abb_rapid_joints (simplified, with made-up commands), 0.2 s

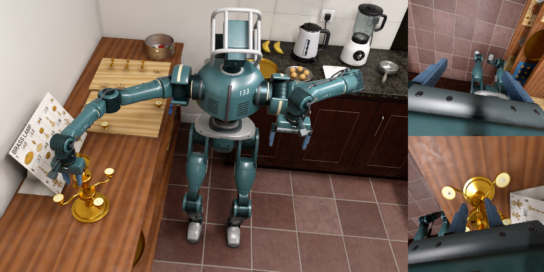R joints 98 57 -94 45 -89 96 -12, 517 -558 264, -2 1 -100, 1 -100 -1, 35. L joints 147 47 -119 105 129 -97 50, 382 228 443, 0 0 -100, 0 -100 0, 110. Torso joints 424. Base. Camera 1412 -21 1407, -73 -4 -68, -10 99 4
T_ROB_R: MoveAbsJ [98.4,57.0,-94.5,45.2,-88.5,96.4,-12.3], v10, fine, tool0;
T_ROB_R: g_MoveTo 34.7;
T_ROB_L: MoveAbsJ [147.4,47.3,-119.3,104.6,128.9,-97.0,49.8], v10, fine, tool0;
T_ROB_L: g_MoveTo 110.0;
Set_torso [424.0];
Set_base [0.0,0.0,0.0];

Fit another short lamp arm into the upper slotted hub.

T_ROB_R: MoveAbsJ [101.5,58.6,-92.4,40.1,-89.6,93.3,-18.8], v300, fine, tool0;
T_ROB_L: MoveAbsJ [147.4,47.2,-119.3,104.6,129.0,-97.0,49.9], v10, fine, tool0;
